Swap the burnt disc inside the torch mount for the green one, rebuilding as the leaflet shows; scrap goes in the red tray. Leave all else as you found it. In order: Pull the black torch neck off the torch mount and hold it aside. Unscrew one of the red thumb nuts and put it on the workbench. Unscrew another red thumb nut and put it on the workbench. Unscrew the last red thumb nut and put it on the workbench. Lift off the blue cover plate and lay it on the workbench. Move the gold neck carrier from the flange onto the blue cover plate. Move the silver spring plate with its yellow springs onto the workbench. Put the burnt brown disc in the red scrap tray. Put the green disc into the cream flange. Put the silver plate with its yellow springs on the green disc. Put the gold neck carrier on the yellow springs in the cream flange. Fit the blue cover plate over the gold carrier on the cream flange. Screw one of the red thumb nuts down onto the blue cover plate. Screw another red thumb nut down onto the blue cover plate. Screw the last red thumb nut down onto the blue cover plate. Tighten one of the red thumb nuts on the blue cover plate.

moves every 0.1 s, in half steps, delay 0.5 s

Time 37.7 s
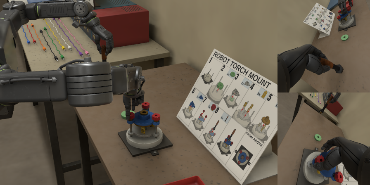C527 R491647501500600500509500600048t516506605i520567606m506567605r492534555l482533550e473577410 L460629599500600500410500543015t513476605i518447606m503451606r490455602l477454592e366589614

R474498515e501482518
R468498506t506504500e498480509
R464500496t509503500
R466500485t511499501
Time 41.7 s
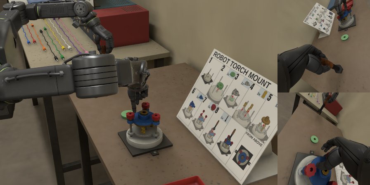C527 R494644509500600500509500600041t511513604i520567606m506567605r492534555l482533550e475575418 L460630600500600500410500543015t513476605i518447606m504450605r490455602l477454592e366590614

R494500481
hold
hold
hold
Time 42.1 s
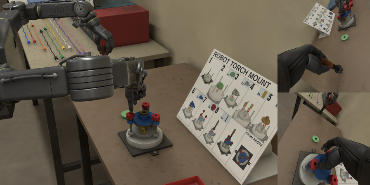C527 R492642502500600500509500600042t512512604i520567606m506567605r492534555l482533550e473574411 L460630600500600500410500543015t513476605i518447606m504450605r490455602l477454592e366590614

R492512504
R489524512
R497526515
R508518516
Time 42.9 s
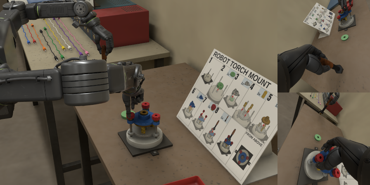C527 R490644498500600500509500600042t512512604i520567606m506567605r492534555l482533550e471574408 L460629600500600500410500543015t514476604i518447606m503450605r490455602l477454592e366589614

R507498528t499509500
R496498529t500509500
R482498524t502507500
R473498517t503504500e501484518
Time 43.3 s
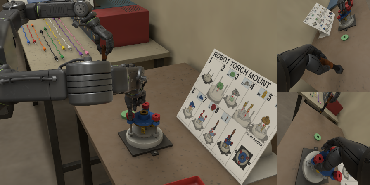C527 R492647501500600500509500600047t514507604i520567606m506567605r492534555l482533550e473576411 L460629599500600500410500543015t513476604i518447606m503450605r490455602l477454592e366589614

R468498504e498482509
R465498494t505499500e496482499
R469500482t505496500e494488488
R477500473t505492501
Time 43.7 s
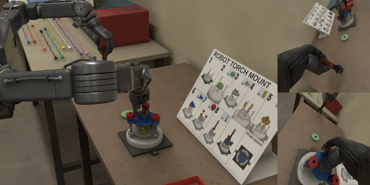C527 R495647505500600500509500600042t510512604i520567606m506567605r492534555l482533550e475577415 L460630600500600500410500543015t513476605i518447606m504450606r490455602l477454592e366589614

R489500467t504490501
R502500464t502488501
R514502468t499487501
R525502476t495488501
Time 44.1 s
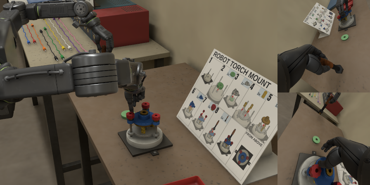C527 R490647508500600500509500600034t510520604i520567606m506567605r492534555l482533550e475574417 L460630600500600500410500543015t513476605i518447606m504450606r490455602l477454592e366589614

R531500488t494492500
R530498500t493497500
R523498512t495501500 Lt503485496
R516498522t497504500
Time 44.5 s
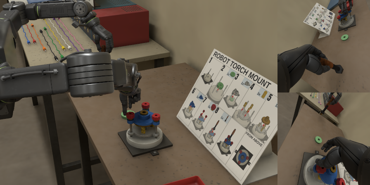C527 R487646504500600500509500600037t519518604i520567606m506567605r492534555l482533550e473573413 L460629600500600500410500543015t513476605i518447606m504450606r490455602l477454592e366590614

R505500524t500506500
R497498525t501507500
R483498523t503508500e505488524
R473498517t504507500e501480518
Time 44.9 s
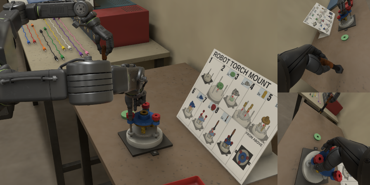C527 R493647501500600500509500600049t514505605i520567606m506567605r492534555l482533550e473576411 L460630599500600500410500543015t513476605i518447606m504450606r490455602l477454592e366590614

R465498507t507507500
R461498496t509505500
R466500482t510500501
R476500472t508495501
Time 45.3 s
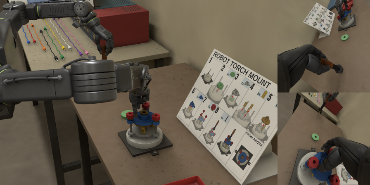C527 R495647505500600500509500600047t509507604i520567606m506567605r492534555l482533550e475577415 L460630600500600500410500543015t513476605i518447606m504450606r490455602l477454592e366590614

R490502466t505492501
R505500466t501492501
R516500472t498492500
R521498478t496494500
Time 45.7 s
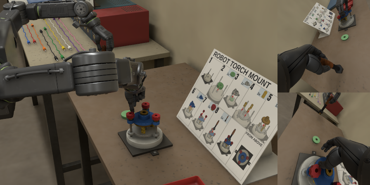C527 R490647508500600500508500600035t509520603i520567606m506567605r492534555l482533550e475573417 L460630600500600500410500543015t513476605i518447606m504450606r490455602l477454592e366589614

R526490482t493496500
R523482482t491498500
R507476480t491501500
R487476481t496502500
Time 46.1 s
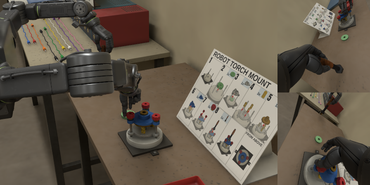C527 R488647503500600500509500600039t519515604i520567606m506567605r492534555l482533550e473573413 L460629599500600500410500543015t513476605i518447606m504450606r490455602l477454592e366589614

R483482485t500503500
hold
hold
hold
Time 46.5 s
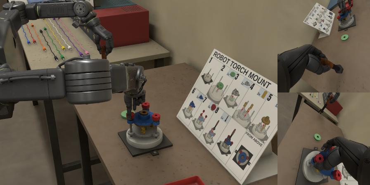C527 R492645500500600500509500600046t515508605i520567606m506567605r492534555l482533550e472575410 L460630600500600500410500543015t513476605i518447606m504450606r490455602l477454592e366589614

R492514504e505498511
R487526511e509502519
R494526515e511504523
R507516515e511510523
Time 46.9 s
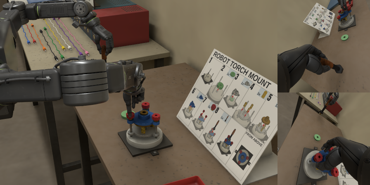C527 R490642497500600500509500600043t512511604i520567606m506567605r492534555l482533550e471574407 L460629600500600500410500543015t513476605i518447606m504450606r490455602l477454592e366589614

R521506513e508510516
R525502511t500502500e508514516
R527500515t498505500e509512519
R519500521t498507500
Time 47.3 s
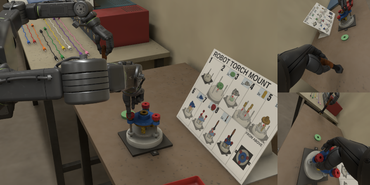C527 R490645498500600500509500600043t512511604i520567606m506567605r492534555l482533550e471573408 L460629600500600500410500543015t513476605i518447606m504450606r490455602l477454592e366589614

R507500528t498509500
R494498528t500509500
R481498523
R473498517t504505500
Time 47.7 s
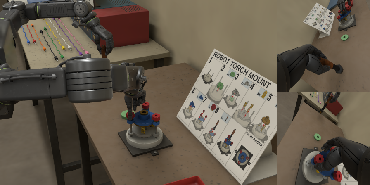C527 R492647501500600500509500600048t514507605i520567606m506567605r492534555l482533550e473575411 L460629599500600500410500543015t513476605i518447606m504450606r490455602l477454592e366589614

R466498505t505502500
R465500494t507499500
R470500480t507496500
R476500472t506492501e493490482
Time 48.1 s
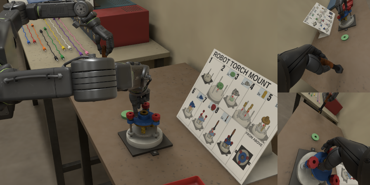C527 R495647505500600500509500600042t509512604i520567606m506567605r492534555l482533550e475576415 L460630600500600500410500543015t513476605i518447606m504450606r490455602l477454592e366590614

R489500467t504489501e492496477
R503502465t502488501e493502475
R515502469t498488501
R523500475t495490500
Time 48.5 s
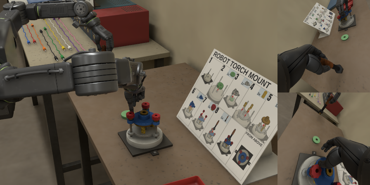C527 R490647508500600500508500600034t510521604i520567606m506567605r492534555l482533550e475574417 L460630600500600500410500543015t513476605i518447606m504450606r490455602l477454592e366590614

R526490482t494494500
R522482484t493498500
R504476481t495502500
R488476479t498505500
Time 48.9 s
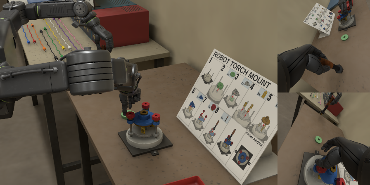C527 R488647503500600500509500600038t519516604i520567606m506567605r492534555l482533550e473572413 L460630600500600500410500543015t513476605i518447606m504450606r490455602l477454592e366589614

R483482483t500505500
Rt501504500
R496498495
hold
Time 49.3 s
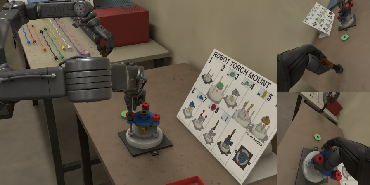C527 R492646500500600500509500600048t514506604i520567606m506567605r492534555l482533550e472574410 L460630600500600500410500543015t513476605i518447606m504450606r490455602l477454592e366589614

hold
R498500496502526501500t500502500i500497499m500498500e496484502
R496500495500552500500t501505500e496486499
R495500496500578500500t501515498i499492499m499493499r500500498l500500498e498496499
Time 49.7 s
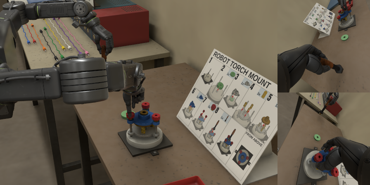C527 R490642497500600500509500600043t512511604i520567606m506567605r492534555l482533550e471573407 L460629600500600500410500543015t513476605i518447606m504450606r490455602l477454592e366589614

R497500498500592500500t500503500i500499500m500499500r499500500l501500500
R500500500501604498500t500497500r500500501l500500501
R502502501501612498500m500502501r500500501l500500501
R502502501502618497500e525502568 Lt501486496m500502499
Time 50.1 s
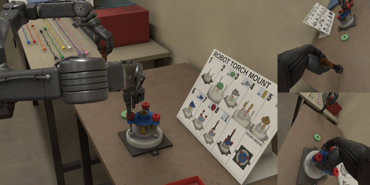C527 R491643497500600500513500599041t512512604i520566605m506567605r492534555l482533550e471572407 L460630600500600500410500543015t513476605i518447606m504450606r490455602l477454592e366589614

R500506500501622498500e523478601
R497508500500622497500e512442628
R497508498498620499500e494418650
R497508498497612498500e477414652
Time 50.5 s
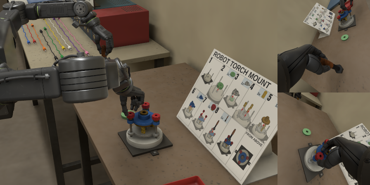C527 R490643497499600499561502580032t513519604i520563605m506563605r491534555l482533550e471572407 L460629600500600500410500543015t513476605i518447606m504450606r490455602l477454592e366589614

R499508494497606498500e469434636
R499508494497594500500e469458616
R498506496499580502500e474476590
R497504498499552502500
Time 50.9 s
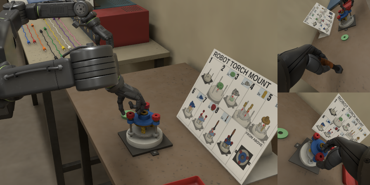C527 R491644497499600501598501519036t513515604i520563605m505564605r492534555l482533550e475570422 L460629600500600500410500543015t513476605i518447606m504450605r490455602l477454592e366589614

hold
R498500496498508499500
hold
hold
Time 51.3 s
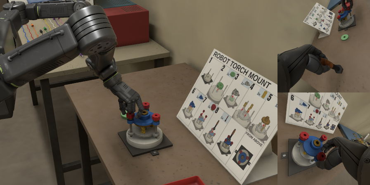C527 R491646497500600501589500455036t513515604i520563605m505564605r492534555l482533550e471557446 L460630600500600500410500543015t513476605i518447606m504450605r490455602l477454592e366589614

Rt500503501i500498501m500497500
Rt500505501i500496501m500495500
Rt500505500i500495500m500495500
Rt500506500i500494500m500495500
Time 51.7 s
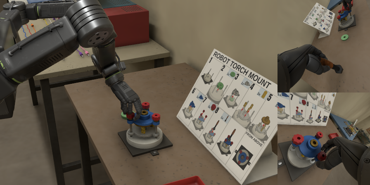C527 R490647497500600500576500436036t513515604i520563605m505564605r492534555l482533550e469556453 L460630600500600500410500543015t513476605i518447606m504450605r490455602l477454592e366589614

Rt500506500i500494500m500495500
Rt499500500i500494500m500495500
Ri500493500
Rt500508498i499496499m500497499l500500499 Lt503485496
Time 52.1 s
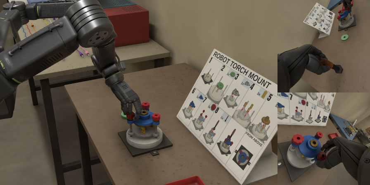C527 R490647497500600500576500435032t513517605i520562606m505562605r492534555l482533550e469556453 L460630600500600500410500543015t513476605i518447606m504450605r490455602l477454592e366589614

Rt501517496i499495498m500495498r500500497l500500498
Rt502523493i498493496m500493496l501500498
R498498499500494500500t502521494i499492497l501500498
R500498497500464500500i498490497m500491496r500500498l501501498e498490486
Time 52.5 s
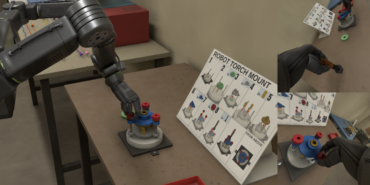C527 R490647497500600500576500435023t513520605i520556606m505556606r492534555l482533550e469556453 L460630600500600500410500543015t513476605i518447606m504450605r490455602l477454592e366589614

R501498496500430500500r500500498
R501498496500406500500r500500498l500500498e509494430
R500498497500396500500
R500498497502394501500r500500498l500500498e523532388
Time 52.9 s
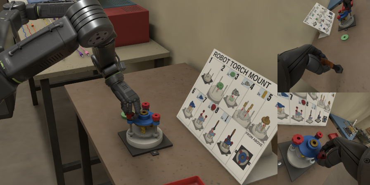C527 R490647497500600500576500435021t513521605i520554606m505555606r492534554l482533549e469556453 L460630600500600500410500543015t513476605i518447606m504450605r490455602l477454592e366589614

R498498496502394501500e526558367
R498498496503396500500e523580358
R500498497501396498500r500501498l500501498e508568374
R500498497501396498500e497558393
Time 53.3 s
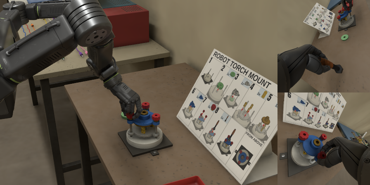C527 R490647497500600500590500457020t513522605i520554605m505555605r492534551l483534547e469554447 L460630600500600500410500543015t513476605i518447606m504450605r490455602l477454592e366589614

R500498497501394498500e490542416
R499498494503396500500e489534437
R499498494503398500500i499490497m499492497r499501499l500501500e492530457
R501498496503402500500e499538472
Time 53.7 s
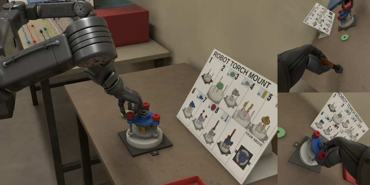C527 R490647497499600500598501520020t513522605i520554605m505555605r492534549l482534545e473562426 L460630600500600500410500543015t513476605i518447606m504450605r490455602l477454592e366589614

R501498498503404500500e505564479
R502498497503402500500
R500498497504398501500t499519494r500501500
R500496497503394502500 Lt501485496m500501500
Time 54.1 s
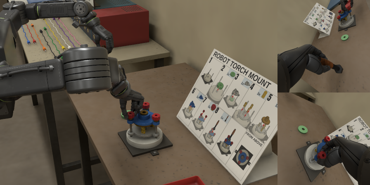C527 R490647497499600498560502580020t514522605i520555605m505555605r492535548l482534543e472570411 L460629600500600500410500543015t513476605i518447606m504450605r490455602l477454592e366589614

R500496497503394502500e522552551
R500494497503418502500
R498492499t497518494i498488496
hold
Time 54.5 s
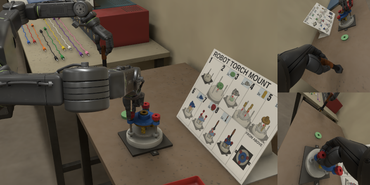C527 R490647497501600498505502600020t515523605i521555606m504555605r491536547l482535543e472579406 L460629600500600500410500543015t513476605i518447606m504450605r490455602l477454592e366589614

R498494499500496500500
hold
hold
R501492498t499516495i498490497
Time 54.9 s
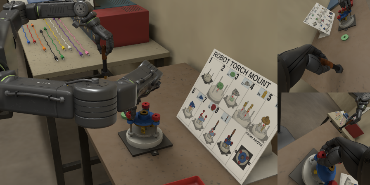C527 R490647497500600500446500584020t515523605i521556606m504556605r491536547l482535543e475589412 L460630600500600500410500543015t513476605i518447606m504450606r490455602l477454592e366589614

Rt499508498i499495499m500496499
R498490499t500499500i500501500m500501500
R498490499501506498500
R498488499500530500500t500499500i500501500m500502500
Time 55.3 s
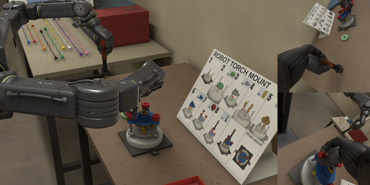C527 R490647497500600500441500580020t513523605i521555606m504556605r491536547l482535543e476590414 L460629599500600500410500543015t513476605i518447606m504450606r490455602l477454592e366589614

R500490497500558500500t500499500i500502500m500502500e488476466
R498494496500586500500t500497500i500504500m500504500e482460457
R498500496501604498500t500493499i499507499m500506499r500498502l500498502
R497504498503608500500t500494500m501505500r500499502l500499502
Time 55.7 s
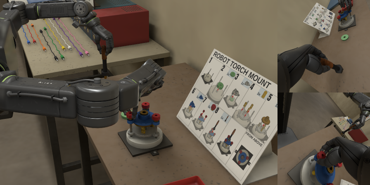C527 R491646497500600500441500581023t513521605i521557606m504557606r491536547l482535543e476590414 L460629600500600500410500543015t513476605i518447606m504450606r490455602l477454592e366589614

R497504498503602500500i499503500r500498505l500499503
R496506499502594501500t500499500e496472502
R496508499502590501500l501498503 Lt503485495m500502499
R498506499503570500500r500500502l501499503
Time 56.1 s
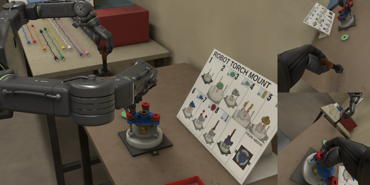C527 R491645497500600499467501594027t513520605i521559606m504559606r491536547l482535543e474585409 L460630600500600500410500543015t513476605i518447606m504450606r490455602l477454592e366589614

R501502498502540497500l501499502
R498498499501516498500r500500502
R498498499r500500502l500500501
hold
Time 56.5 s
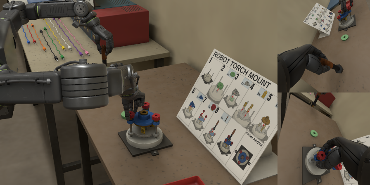C527 R490646497499600499536501593038t513514605i520565606m505564606r491534552l481534546e471575406 L460630600500600500410500543015t513476605i518447606m504450606r490455602l477454592e366589614

Rt500501500i500499500m500499500l500500501
Rt500505500i500494500m500495500
hold
Rt500505500i500494500m500495500
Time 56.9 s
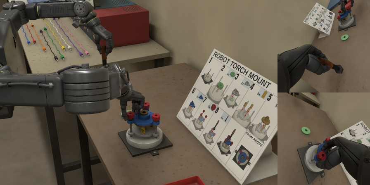C527 R490647497500600500558500582037t513514605i520565606m506563605r491534554l482532549e472578406 L460630600500600500410500543015t513476605i518447606m503450605r490455602l477454592e366589614

Rt500504500i500494500m500495500
Rt500504500i500494500m500495500
Rt500499500i500494500m500494500
Rt500504499i500497499m500498499
Rt501512497i499494498m499496498r500500498l500501499
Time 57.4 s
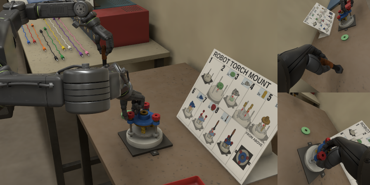C527 R491647497500600500558500582029t513518605i520560606m506560605r491534555l482532550e472578406 L460630600500600500410500543015t513476605i518447606m503450605r490455602l477454592e366589614

Rt501519495i499492497m499493497l501500498
Rt502520495i499491497m499492497r500500497l501500498
R498500496500478500500t502519495i499489497m500491497l501500498
R498500496499446502500r500500498l501500498
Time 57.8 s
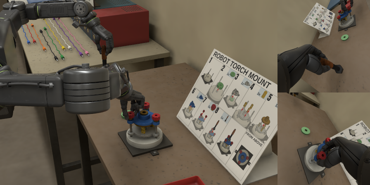C527 R491647497500600500558500582023t513519605i520555606m506555606r491534555l482532550e472578406 L460630600500600500410500543015t513476605i518447606m503450605r490455602l477454592e366589614

R501500496500418500500r500500498l500500498
R500500497500406500500m500491496r500500498l500500498
R501500498501402498500
R500500497503396500500i497488496r500500498l500501498
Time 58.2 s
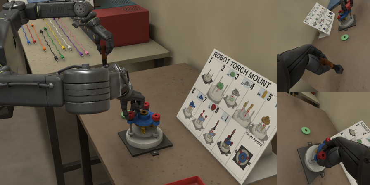C527 R491647497500600500558500582021t513521604i520555606m505554605r492534553l483533548e472578406 L460629600500600500410500543015t513476605i518447606m503450605r490455602l477454592e366589614

R500498497503390502500
R498496496503388502500
R500496497502392501500t500517495r500501499l500501499e525540568
R500494497502424501500
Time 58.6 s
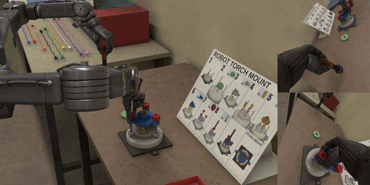C527 R491647497500600499513501599020t514522604i521555606m505554605r492534550l482533545e471577406 L460630600500600500410500543015t513476605i518447606m503450605r490455602l477454592e366589614

hold
hold
Rt499514496i498489497m500493497r500501499l500501499
Rt499516495i498488496m500492497
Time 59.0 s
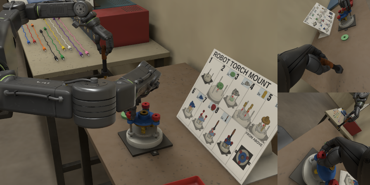C527 R491647497500600500449500586020t514522604i521555606m505555605r492534549l482534544e474588411 L460630600500600500410500543015t513476605i518447606m503450605r490455602l477454592e366589614

Rt500517495m500491497
Rr499501499
R498496496
R498492496 Lt501486496
